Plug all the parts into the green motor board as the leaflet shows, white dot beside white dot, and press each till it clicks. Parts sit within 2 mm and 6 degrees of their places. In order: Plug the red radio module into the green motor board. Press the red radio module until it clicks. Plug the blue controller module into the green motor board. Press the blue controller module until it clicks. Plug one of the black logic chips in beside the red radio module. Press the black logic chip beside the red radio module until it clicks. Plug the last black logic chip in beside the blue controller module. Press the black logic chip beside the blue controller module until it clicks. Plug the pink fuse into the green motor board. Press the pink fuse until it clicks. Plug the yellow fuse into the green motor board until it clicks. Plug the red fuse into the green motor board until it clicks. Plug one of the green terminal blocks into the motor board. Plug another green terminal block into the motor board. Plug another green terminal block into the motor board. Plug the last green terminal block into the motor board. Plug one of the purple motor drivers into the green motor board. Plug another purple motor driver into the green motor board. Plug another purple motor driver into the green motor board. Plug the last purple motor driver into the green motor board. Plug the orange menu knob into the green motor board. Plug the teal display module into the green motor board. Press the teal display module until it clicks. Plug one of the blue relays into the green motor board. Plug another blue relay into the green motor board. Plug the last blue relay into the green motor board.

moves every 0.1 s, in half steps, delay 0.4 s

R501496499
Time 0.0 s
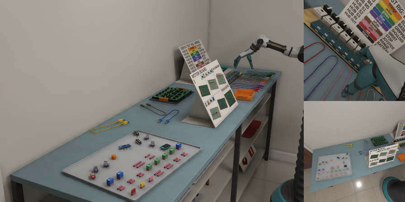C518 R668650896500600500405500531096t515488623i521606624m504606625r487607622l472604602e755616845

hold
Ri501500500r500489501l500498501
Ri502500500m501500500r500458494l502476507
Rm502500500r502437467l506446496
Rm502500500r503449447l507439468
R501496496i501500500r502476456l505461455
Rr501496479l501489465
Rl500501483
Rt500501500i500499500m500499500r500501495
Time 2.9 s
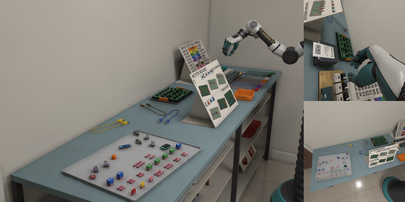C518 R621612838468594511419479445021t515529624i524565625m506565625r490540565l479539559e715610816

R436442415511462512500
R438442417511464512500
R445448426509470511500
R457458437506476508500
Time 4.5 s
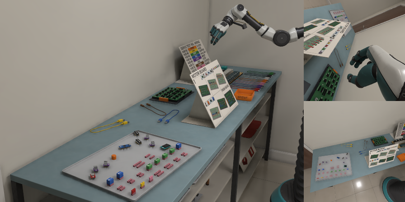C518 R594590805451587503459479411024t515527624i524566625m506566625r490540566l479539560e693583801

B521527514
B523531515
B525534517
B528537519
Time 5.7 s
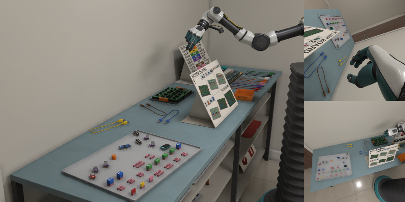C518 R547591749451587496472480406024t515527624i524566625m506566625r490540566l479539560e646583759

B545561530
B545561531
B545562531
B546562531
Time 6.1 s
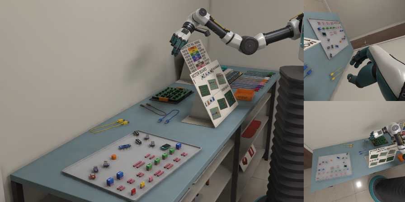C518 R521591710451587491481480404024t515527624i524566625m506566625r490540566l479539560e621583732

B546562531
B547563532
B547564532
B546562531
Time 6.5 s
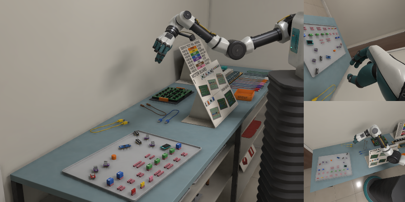C518 R500591668452587487489480403024t515527624i524566625m506566625r490540566l479539560e597583701

R503496497 B545561531
B544559530
B544559529
B542556528
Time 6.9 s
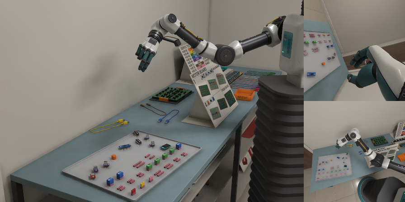C518 R483591631454587483497480402024t515527624i524566625m506566625r490540566l479539560e576583667

B540555527
B539553527
B537550525
B536547524
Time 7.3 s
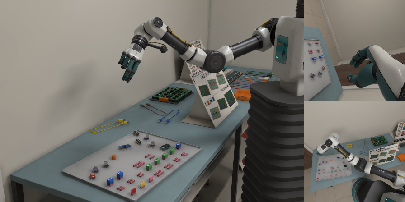C518 R468591585456587479507480402024t515527624i524566625m506566625r490540566l479539560e559583633

B533544522
B531541521
B528537519
B526534517
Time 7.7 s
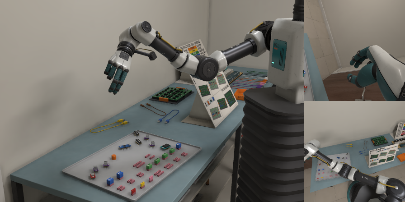C518 R461591553457587476513480403024t515527624i524566625m506566625r490540566l479539560e546583603

B523531515
B521527514
B517522512
B514519510
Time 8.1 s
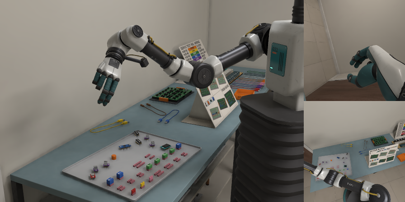C518 R456591525458587474518480404024t515527624i524566625m506566625r490540566l479539560e538583580

B511515507
B508510505
B505506503
hold
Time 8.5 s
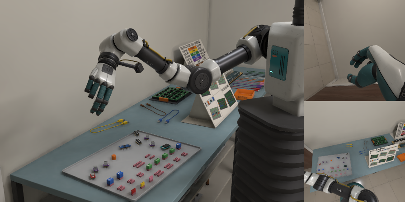C518 R453591507459587472522480404024t515527624i524566625m506566625r490540566l479539560e534583565

hold
hold
hold
hold
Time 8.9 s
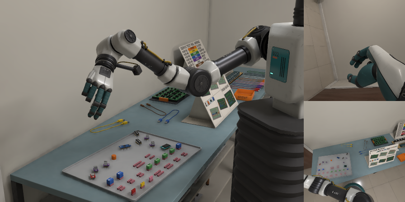C518 R453591501460587472523480405024t515527624i524566625m506566625r490540566l479539560e533583560

hold
R510498525501508496500
R516498557502518489500
R520500591502528483500
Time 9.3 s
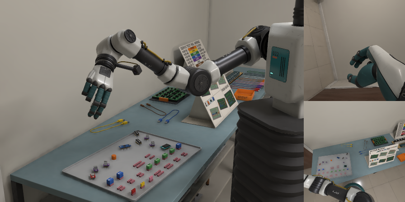C518 R453591502460587472523480405024t515527624i524566625m506566625r490540566l479539560e533583560

R522498607502532480500
R524500614503534479500
R524500616503536476500
R526500618504536474500
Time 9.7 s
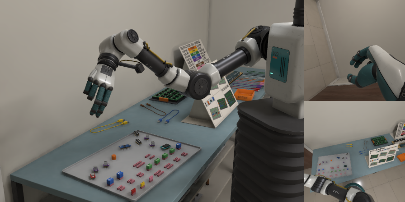C518 R455591511462590476512479403024t515527624i524566625m506566625r490540566l479539560e534589564

R524500619504538474500
R526500618505536477500
R524500619505536477500
R524500619503536476500
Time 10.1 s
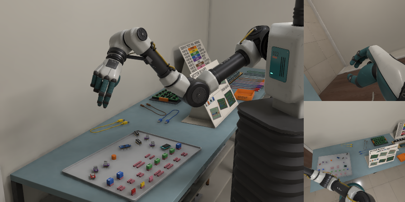C518 R459592534471595485486481403024t515527624i524566625m506566625r490540566l479539560e534599575

R521500619503536476500
R524500619503536476500
R524500619503536476500
R524500619503536476500
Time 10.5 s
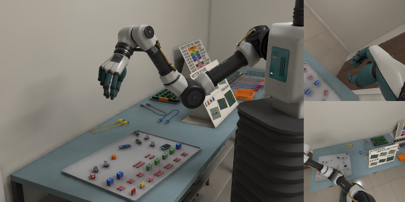C518 R464592557483598493461487409024t515527624i524566625m506566625r490540566l479539560e534604592

R523500621505536477500
R523500621505536477500
R524500616505536477500
R524500616503536476500
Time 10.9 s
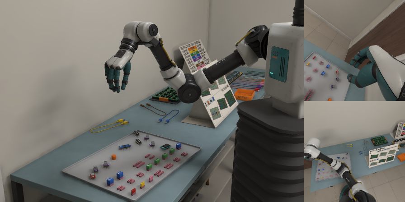C518 R469593583500600497437498423024t515527624i524566625m506566625r490540566l479539560e535603614

R522500609503534479500
R519500595503528481500
R515498573502522486500
R509498541
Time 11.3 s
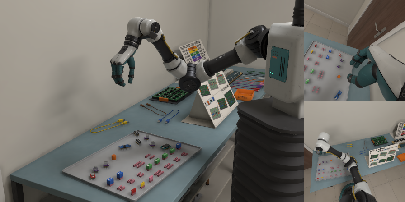C518 R473594603512599498423508437024t515527624i524566625m506566625r490540566l479539560e541597639

R505496515500506497500
hold
hold
hold
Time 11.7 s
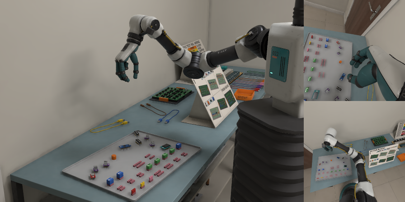C518 R476594618522597497415517450024t515527624i524566625m506566625r490540566l479539560e547589653

hold
hold
R503494497
hold
hold
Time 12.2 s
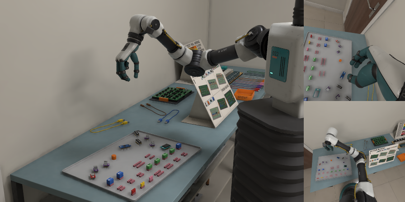C518 R476594619522597496415517451024t515527624i524566625m506566625r490540566l479539560e548588654

hold
R503498497
R503504497e500506500
R503516497e500518503
R501532499e500534503
R501546499e500544506
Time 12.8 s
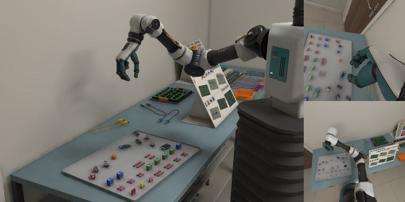C518 R476594618522597496415517451024t515527624i524566625m506566625r490540566l479539560e548588654

R501556499501500499500e503550508
R501558499e506546511
R501546499e506538511
R501538499e505534513
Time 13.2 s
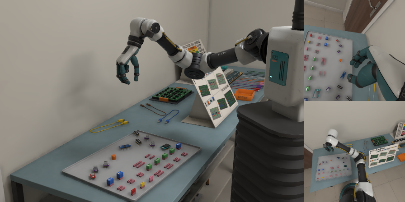C518 R476602618522597497415518450024t515527624i524566625m506566625r490540566l479539560e548594654

R503538497e503534511
R503540497e504534514
R503540497e504534514
R501538499e504532514
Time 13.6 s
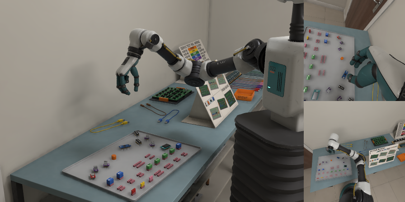C518 R476612618523597497415518451024t515527624i524566625m506566625r490540566l479539560e548602655

R501538499e505530515
R501538499e506528517
R503538500e505526518
R503538497e507526519
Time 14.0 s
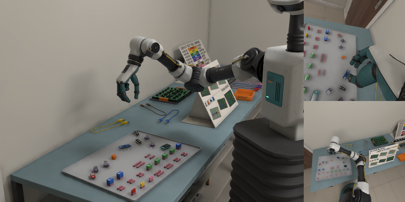C518 R476619618523597497415518451024t515527624i524566625m506566625r490540566l479539560e549609657

R503532497e507520519
R503522497e504516520
R503506500499500501500
hold
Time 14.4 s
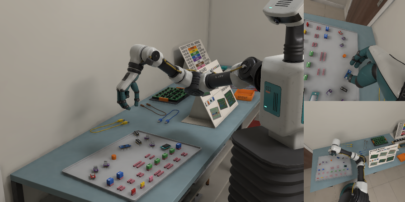C518 R476627618523597497415518451024t515527624i524566625m506566625r490540566l479539560e550615660

hold
hold
hold
hold
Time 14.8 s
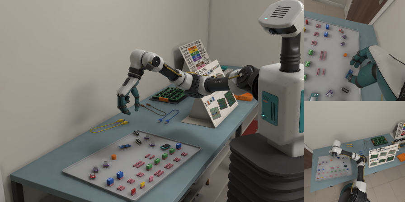C518 R476630618522597496415517450024t515527624i524566625m506566625r490540566l479539560e550616662

R485516484500502503500
R466534469497502506500
R445552447495506509500
R436556437495510509500
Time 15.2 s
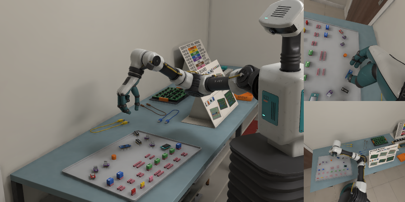C518 R476630618522597496415517450024t515527624i524566625m506566625r490540566l479539560e550616662

R432556423495514509500
R434552415495516509500
R435546408498518509500
R440544405500520508500
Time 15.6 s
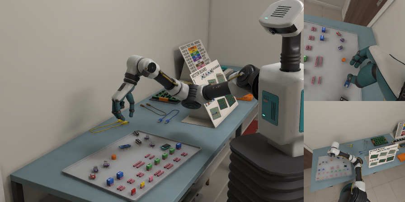C518 R467639610518598493412512453024t515527624i524566625m506566625r490540566l479539560e543632647

R446540399503520508500
R451540393506520508500
R455538389509518508500
R458538389512518511500
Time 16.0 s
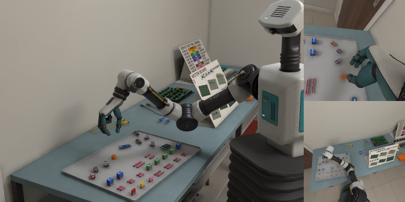C518 R454648594512599488407507463024t515527624i524566625m506566625r490540566l479539560e535644620

R465544398516514512500
R473550414516510512500
R483552441513506509500
R491546468
